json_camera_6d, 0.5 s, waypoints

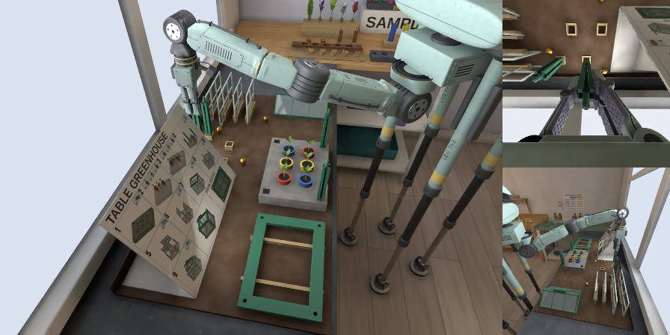R -181 -193 998, 2 72 69, -19 68 -70, 19. Base. Camera 750, -2 -72 -69
{"arm": {"position": [-0.181, -0.193, 0.998], "rotation": [0.981, 0.117, -0.153, -0.192, 0.684, -0.704], "gripper": 0.019}, "base": [0.000, 0.000, 0.000]}

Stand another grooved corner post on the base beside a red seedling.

{"arm": {"position": [-0.179, -0.200, 0.991], "rotation": [0.981, 0.119, -0.153, -0.192, 0.683, -0.704], "gripper": 0.000}, "base": [0.000, 0.000, 0.000]}
